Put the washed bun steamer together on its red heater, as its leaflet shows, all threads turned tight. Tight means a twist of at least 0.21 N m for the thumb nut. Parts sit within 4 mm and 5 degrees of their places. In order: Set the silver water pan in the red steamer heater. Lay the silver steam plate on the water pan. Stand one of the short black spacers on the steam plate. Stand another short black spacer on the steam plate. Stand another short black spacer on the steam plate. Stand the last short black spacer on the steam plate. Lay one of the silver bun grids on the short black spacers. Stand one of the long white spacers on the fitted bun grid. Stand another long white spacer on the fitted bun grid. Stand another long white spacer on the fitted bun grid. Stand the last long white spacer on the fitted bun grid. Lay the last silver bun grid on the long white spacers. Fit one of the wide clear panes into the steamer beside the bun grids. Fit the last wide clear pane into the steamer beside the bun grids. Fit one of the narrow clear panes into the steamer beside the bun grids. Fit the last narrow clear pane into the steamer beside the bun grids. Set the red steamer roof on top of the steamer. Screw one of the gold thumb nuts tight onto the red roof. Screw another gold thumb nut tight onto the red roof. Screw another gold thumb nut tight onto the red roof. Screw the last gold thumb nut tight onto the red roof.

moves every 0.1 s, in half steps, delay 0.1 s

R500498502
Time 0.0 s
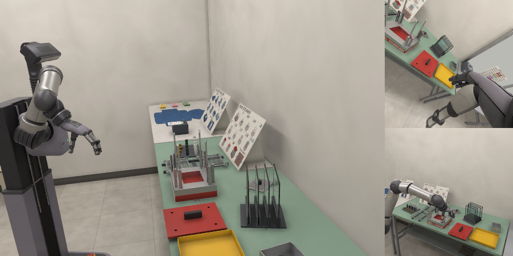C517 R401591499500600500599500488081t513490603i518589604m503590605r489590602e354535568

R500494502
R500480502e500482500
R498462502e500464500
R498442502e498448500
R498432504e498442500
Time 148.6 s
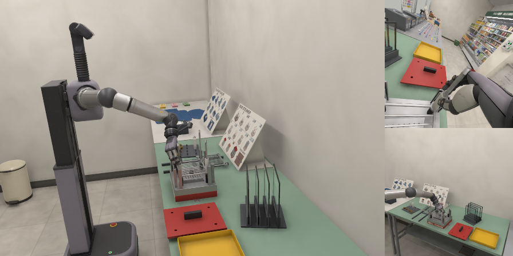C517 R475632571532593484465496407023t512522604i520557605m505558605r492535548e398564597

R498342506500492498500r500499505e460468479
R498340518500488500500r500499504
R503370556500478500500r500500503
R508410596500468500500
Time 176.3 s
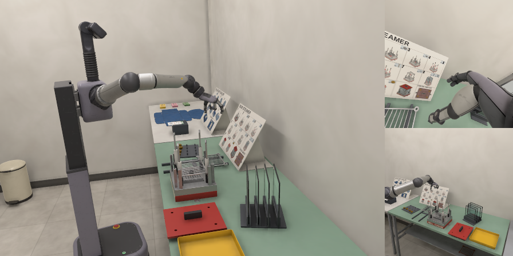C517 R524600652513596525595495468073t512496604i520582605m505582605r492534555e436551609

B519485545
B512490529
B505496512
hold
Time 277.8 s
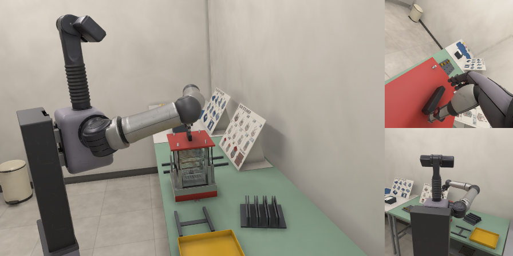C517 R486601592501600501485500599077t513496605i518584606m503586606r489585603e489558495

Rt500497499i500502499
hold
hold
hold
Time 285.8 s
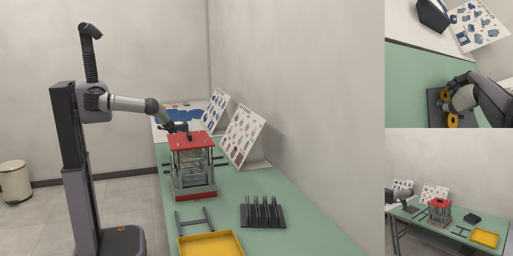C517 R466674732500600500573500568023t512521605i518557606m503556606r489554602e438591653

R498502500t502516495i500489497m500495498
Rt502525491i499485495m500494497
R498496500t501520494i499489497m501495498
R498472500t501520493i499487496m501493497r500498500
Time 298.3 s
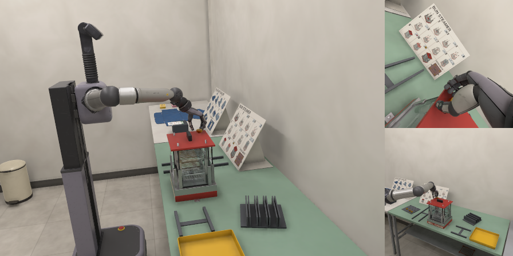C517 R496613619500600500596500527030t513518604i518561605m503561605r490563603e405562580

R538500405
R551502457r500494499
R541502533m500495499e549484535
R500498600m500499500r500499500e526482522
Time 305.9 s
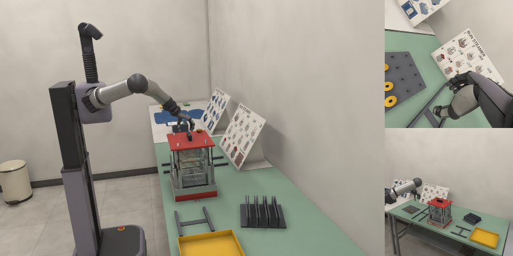C517 R479636684500600499594500534049t512508604i517570605m503570605r489570603e431554613

R458592637502458500500
R458592637502460500500
R460590633502460500500
R464588619500464500500
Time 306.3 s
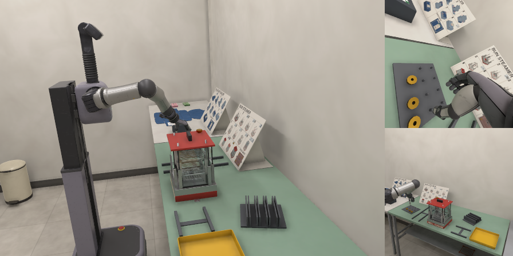C517 R472652708500600500583500556049t512508604i517570605m503570605r489570603e439566634

R470584599500470500500
R479578566500480500500
R487568536
R494548514
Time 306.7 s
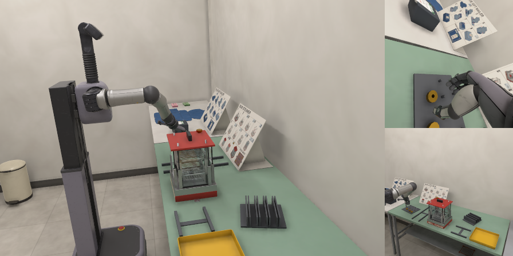C517 R469665721499600499574501567049t512508604i517570605m503570605r489570603e440576646

hold
hold
hold
hold
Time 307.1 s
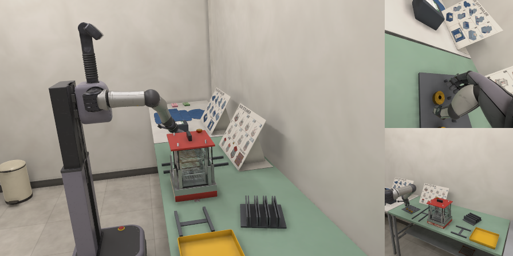C517 R468669721500600500574501567049t512508604i517570605m503570605r489570603e440579647

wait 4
R500498500
hold
hold
R498522500502500498500t500509500i500491500m500492500r500492500
R498540500t500512500i500487500m500488500r500488500
R496540498t500512500i500488500m500488500r500488499
R498524500t500511500i500488500m500488500r500488499
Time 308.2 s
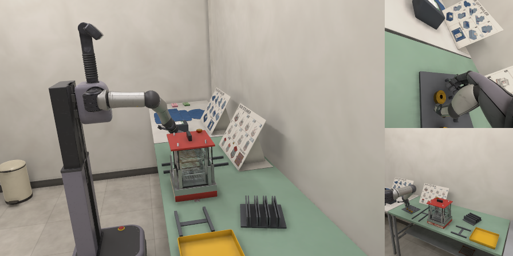C517 R469671721500600500574500567037t512514604i517563605m503564605r489564603e440581647

Rt500509500i500496500m500495500r500494500
Rt500497500i500501500m500495500r500495500
Rt501509498i500495499m500498499r500497500
Rt502519494i500488497m501495498
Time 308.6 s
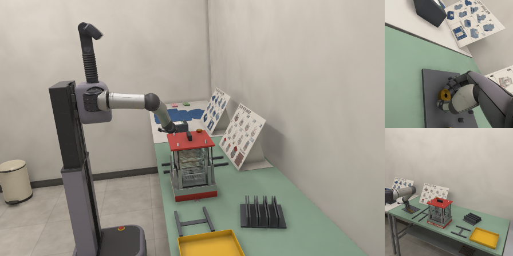C517 R468674721501600501574499567024t512520605i517557605m503556606r489553602e440584647

Rt503525491i500486495m501495497
R498496500t503525491m501494497
R498476500t503525491i499485495m500491497r500497500
R500450500m500490497
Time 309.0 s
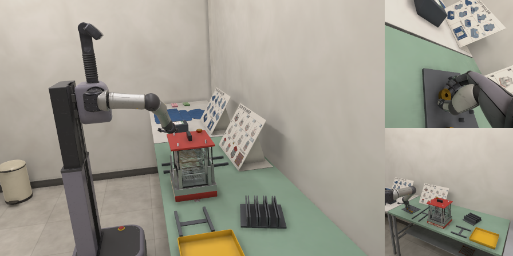C517 R468674721500600500574499567020t513523604i519555605m504556605r489551602e440583647

R500416502t502525491i498484495m500489497
R498388498500498500500t503526490i498483494
R500376480500486500500
R499378458500474500500
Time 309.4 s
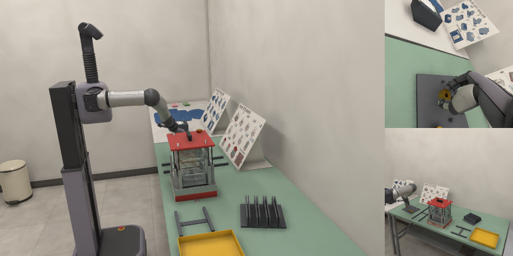C517 R469664721500600501574499568020t513523604i517555605m503556606r489549602e440575645

R503392432500460500500e479386430
R503408414498452502500e469384441
R503428418500456500500e465396459
R505446436500466500500
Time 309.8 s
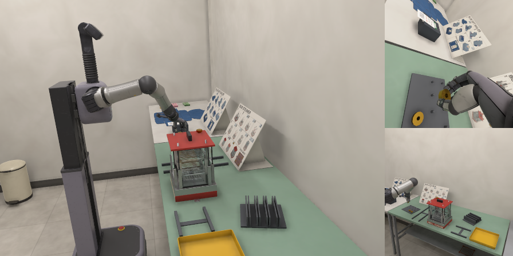C517 R469645710500600500557500582020t513523604i517555605m503555606r489549602e436553634

R503466462502480498500
R502482482
hold
hold
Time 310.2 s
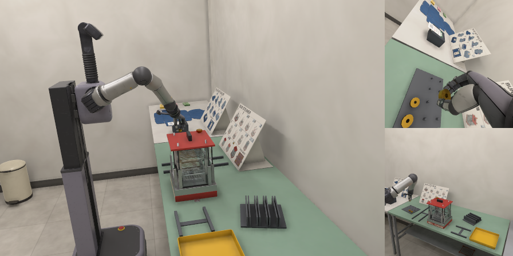C517 R470640704501600501547499588020t513523604i517555605m503555606r489549602e434548632

Rt501526490m501490496
hold
hold
hold
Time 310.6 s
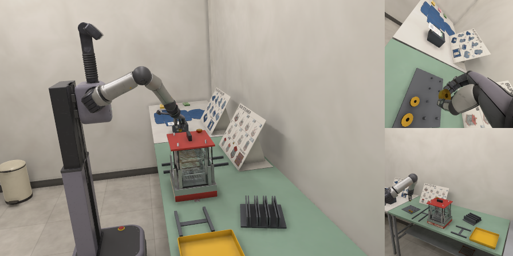C517 R470640703501600501547499588020t512523604i517555605m503556606r489549602e434548632

hold
hold
hold
B501500496
B504500484
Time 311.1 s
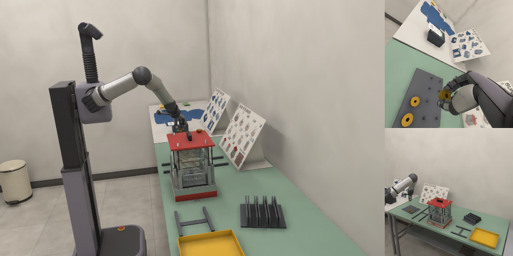C517 R470640703500600501548499588020t512523604i517555605m503556606r489549602e434548631

B507501468
B510501452
B513501441
B515501434
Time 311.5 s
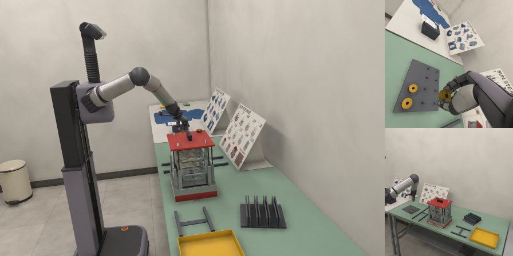C517 R476640688501600501559499581020t512523604i517555605m503556606r489549602e431548621

B515502432
B514502435
B513501444
B510500456
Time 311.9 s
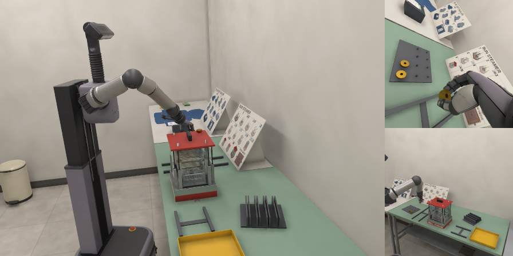C517 R482640664501600501573499568020t512523604i517555605m503556606r489549602e425548608

B506500471
B502501487
hold
hold
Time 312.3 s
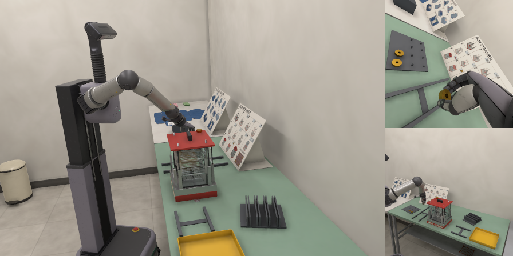C517 R483640657501600501577499564020t512523604i517555605m503556606r489549602e423548604

hold
hold
hold
hold
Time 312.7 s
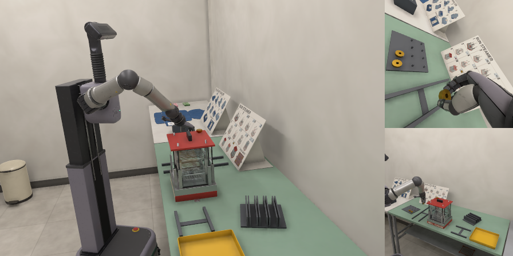C517 R483640657501600500577499564020t512523604i517555605m503556606r489549602e423548604

R498498504
hold
hold
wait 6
R496476492500494500500
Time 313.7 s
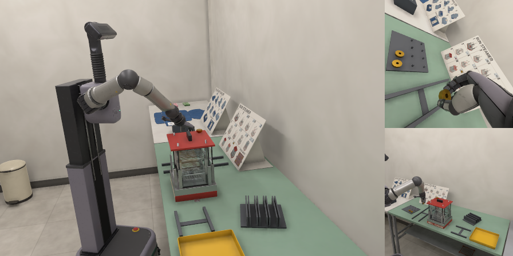C517 R483640658501600500577499564020t512523604i517555605m503556606r489549602e423548604

R492450480500484500500
R487418464500474500500t503526490m501489495
R481394448500464500500
R475382432500452500500
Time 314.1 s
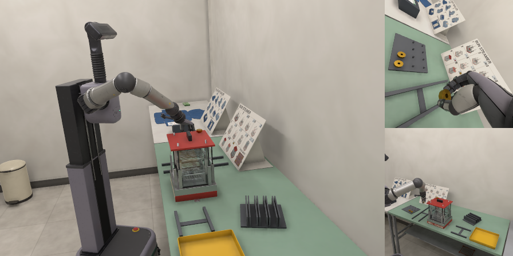C517 R482632654501600500571499570020t512523604i517555605m503556605r489549602e417552592

R469386417500442500500
R462410397500432498500
R458438379500426498500
R456460367500420498500
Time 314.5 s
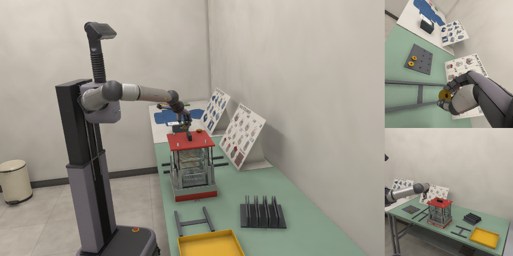C517 R478615640501600500547500589020t512523604i517555605m503556605r489549602e406559579

R456466363500420498500e467538469
R458456371500422498500
R462444385500430498500
R471458412500446498500
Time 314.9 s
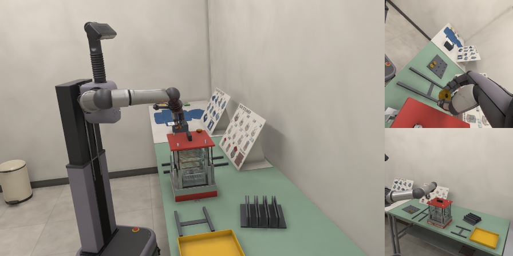C517 R471609618503600501506499600020t512523604i517555605m503556605r489549602e401563575

R479482440498464500500
R489500468498480500500
R496504486498490502500
hold
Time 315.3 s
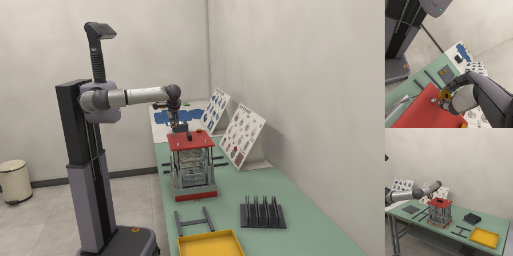C517 R468605609503600501486499599020t512523604i517555605m503556605r489549602e400563574

hold
hold
hold
R500504504
R500510504498500498500
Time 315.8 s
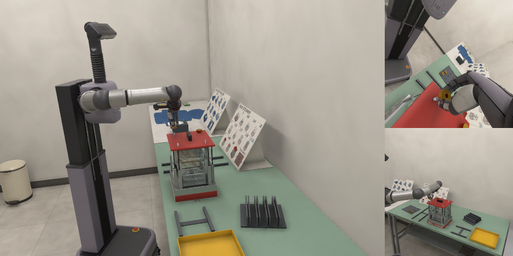C517 R468606608502600501484499599020t512523604i517555605m503556605r489549602e401563575

R500516504
R500516504
R500518504
R500518502
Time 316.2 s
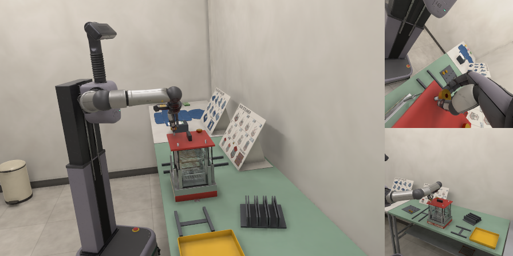C517 R468608608503600500484500599020t512523604i517555605m503556605r489549602e401564575

R500518502
R498516502
R498512502
hold
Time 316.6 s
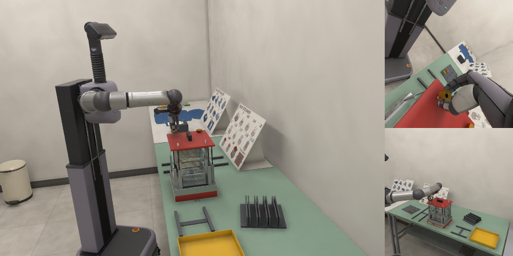C517 R468611608503600500484500599020t512523604i517555605m503556605r489549602e401565575

hold
hold
hold
R498502502
R498506502498508500500
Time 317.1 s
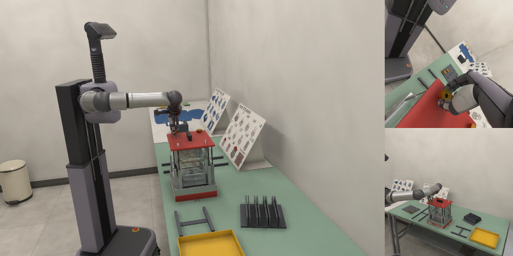C517 R468612608503600500484500599020t512523604i517555605m503556605r489549602e401565574

R498508504498542500500
R498504504498584500500e435502469
R500502506498616500500i501484495m500489495
R500502506500626498500
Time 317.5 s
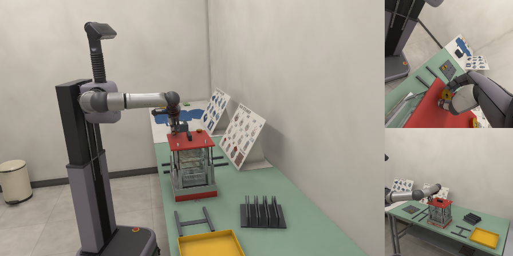C517 R468613608503600498510502599020t512523604i517555605m503556605r489549602e394565571

R500500506502596498500
Rt505526490i498487496
hold
hold
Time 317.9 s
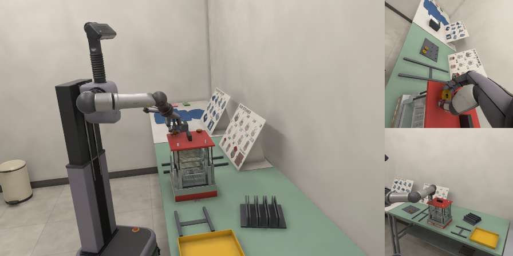C517 R468613609502600497556501583019t511523604i519554605m503556605r489549602e386564568

hold
Ri499486495m501489496
R500502502t504520493i499489496m501492497
Rt501507498i500496499m500497499
R506502498t500499500i500501500m500501500r500501500
R526502484502500502500t500498500i500502500m500502500r500503500
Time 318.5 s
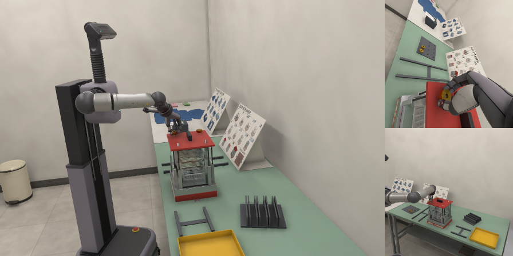C517 R468613609502600498557501582022t511521604i518555605m503556605r489549602e386564568

R544502475504500504500t500498500i500503500m500503500r500504500
R530502506504500504500t499498500i500503500m500504500r500504500
R495502548m500501500e508502502
R437500567t500499500r500508500
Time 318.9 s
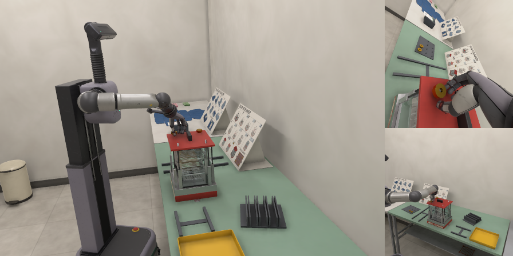C517 R473614609500600500557500582029t510518604i519559606m503560605r489553602e390563570

R399498552t502501500i499501500r500507500
R426496499t509507500
R489496446t506506500
R563498427t502502500
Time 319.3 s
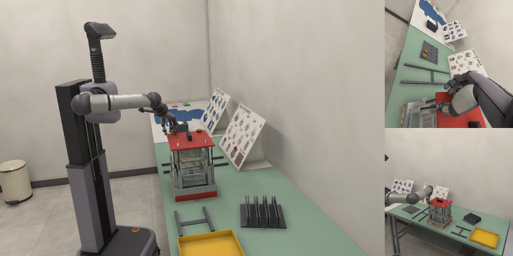C517 R462613611501600500557500582028t512518604i518560606m503559605r489562602e381565567

R603500446m500501500
R574502499m500496499r500493499
R513502554i499496499m500496499r500498500
R437500575m500499500
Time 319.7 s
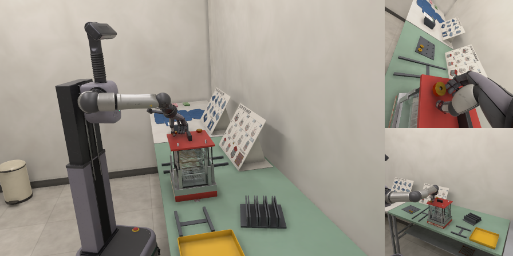C517 R473614608500600500557500582028t513519604i518560606m503560605r489559602e390563570

R397496558i500499500
R424496503t507507500
R489496446e474518490
R563500427t501502500
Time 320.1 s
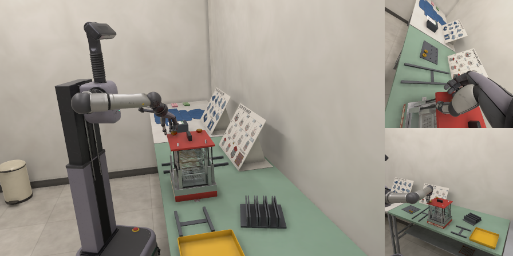C517 R462613611501600500557500582027t513519605i517559605m503559605r489562603e381564567

R603502446
R574504501r500493499
R513502554500502500500m500496499r500498500
R437498575
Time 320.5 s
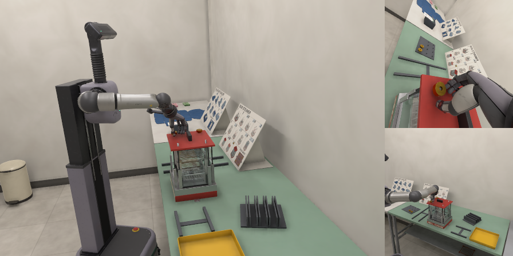C517 R473614608500600500557500582027t513519605i518560606m503560605r489559602e390563570

R397494558r500501500
R424496503
R489496446t504505500
R563500427t501502500e540504509
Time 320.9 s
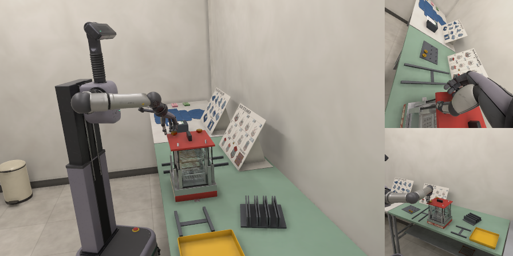C517 R462613611501600500557500582027t513519605i518559606m503559605r489562603e381564567

R603502446e576496523
R574504501r500493499
R513504554
R437498575m500499500r500499500
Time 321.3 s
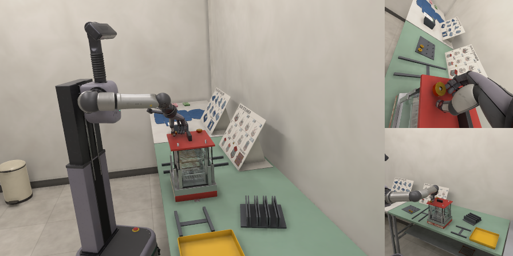C517 R473614606500600500557500582027t513520605i518560606m503559605r489560602e389563570

R397496558
R424496503
R489496446t504505499
R565500427t501501500
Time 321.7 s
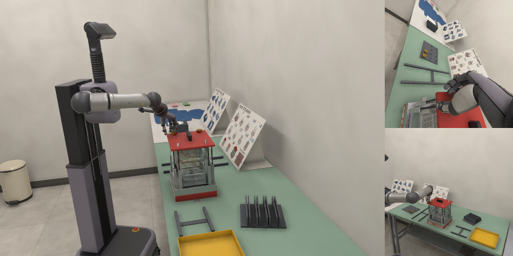C517 R462613611501600500557500582027t513519605i518559606m503559605r490562603e381564567

R603502446
R574504501r500493499e564492521
R513502554r500498500
R437498575
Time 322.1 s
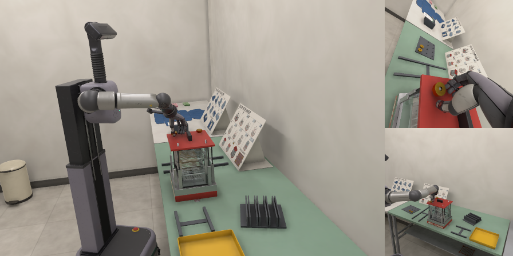C517 R473614608500600500557500582028t513519605i518560606m503559605r489559602e390562570

R397494558
R424496503r500501500
R489496446t504506499
R565500427t501502499
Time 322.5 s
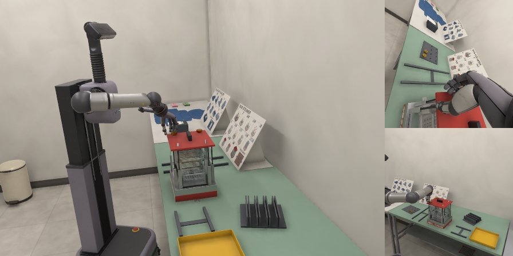C517 R462613611501600500557500582028t513519605i518559606m503559605r490562603e381563567

R603502446r500498499
R574504501r500493499
R515502552e522490510
R451498565r500499500e470500490
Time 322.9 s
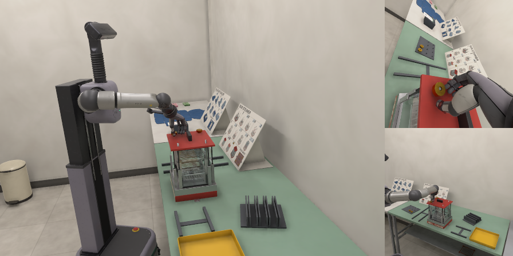C517 R473614608500600500557500582027t513520604i518560606m503559605r490559602e390561570

R417494547e436510479
R424496529
Rt505507500r500501500
Rt501502500
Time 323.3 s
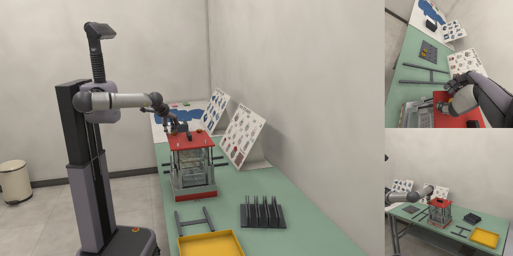C517 R462613614501600500557500582027t513519604i518559606m503559605r490559602e382562568

hold
hold
hold
R508498470t500497500i500502500m500502500r500502500
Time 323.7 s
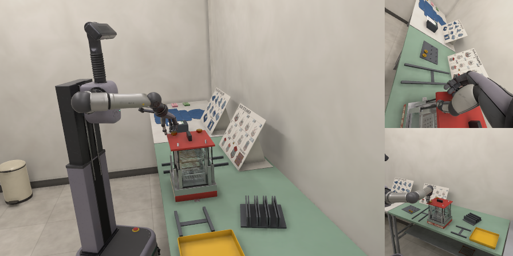C517 R462614614500600500557500582027t513520604i518559606m503559605r490560602e382563567

R523498442
R563498433
R593500454
R566502507r499495499
